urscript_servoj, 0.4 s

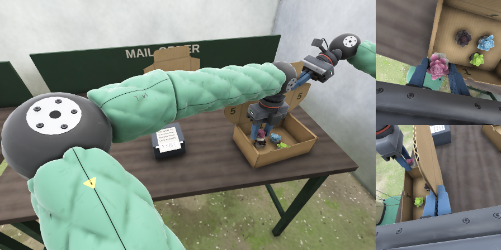R joints 90 47 -74 88 134 -73 -55, 848 -158 1032, -9 81 -58, 100 9 -3, 2. L joints 119 29 -110 106 113 -79 75, 715 23 949, 0 1 -100, 9 -100 -1, 39. Torso joints 470. Base. Camera 313 349 1416, 73 -14 -67, -21 -98 -3
servoj([1.5661, 0.8166, -1.2958, 1.5319, 2.3315, -1.2698, -0.9518]) # right
rq_move(250) # right
servoj([2.0737, 0.5080, -1.9166, 1.8481, 1.9654, -1.3836, 1.3152]) # left
rq_move(165) # left
set_torso([0.470])
set_base([0.000, 0.000, 0.0000])

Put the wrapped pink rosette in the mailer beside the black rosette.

servoj([1.5680, 0.8139, -1.2974, 1.5313, 2.3301, -1.2710, -0.9487]) # right
rq_move(255) # right
servoj([1.9949, 0.3893, -1.9416, 1.8249, 1.9050, -1.2895, 1.4047]) # left
rq_move(169) # left
set_base([0.000, 0.000, 0.0006])
